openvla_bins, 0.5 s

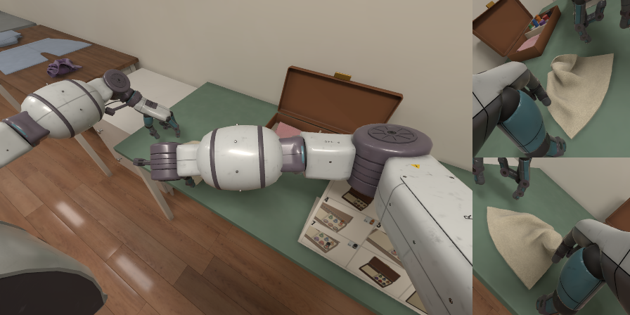R -140 54 708, 2 62 79, 28 -76 59, 44, tips 21 14 153, 22 102 154, 9 55 93. L -292 -96 837, 6 65 76, -100 6 2, 42, tips 21 -15 153, 22 -101 154, 9 -54 93. Base. Head 22 49. Camera 652, 0 -65 -76

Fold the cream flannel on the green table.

118 131 149 128 133 134 93 128 128 128 128 128 128 128 128 128 134 147 135 128 132 133 91 128 128 128 128 128 128 128 128 128 128 128 128 128 128
